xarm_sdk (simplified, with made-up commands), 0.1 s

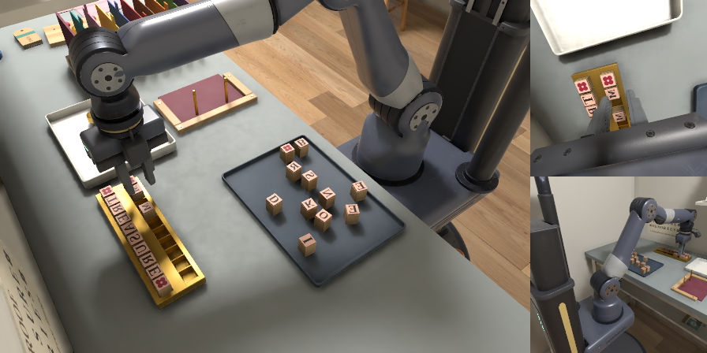R 593 -89 852, 0 1 -100, -100 -4 0, 26. Base. Camera 706 423 1390, -39 -55 -74, -82 58 0
arm.set_servo_cartesian([593.3, -88.6, 852.1, 179.9, 0.3, -87.9])
arm.set_gripper_position(202)
base.move(0.0, 0.0, 0.0)

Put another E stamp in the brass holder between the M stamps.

arm.set_servo_cartesian([560.1, -66.5, 852.4, 179.8, 0.3, -79.9])
